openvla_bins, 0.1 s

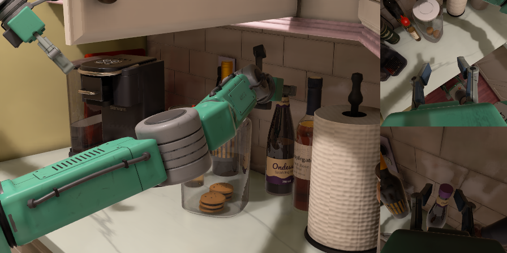R 215 -88 1338, 47 -3 88, 88 13 -46, 49. L -248 -121 1125, 64 71 29, 25 16 -95, 58. Base. Camera 560, -1 -96 -28

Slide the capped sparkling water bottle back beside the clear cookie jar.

128 129 127 128 128 128 107 128 128 128 128 128 128 127 128 128 128
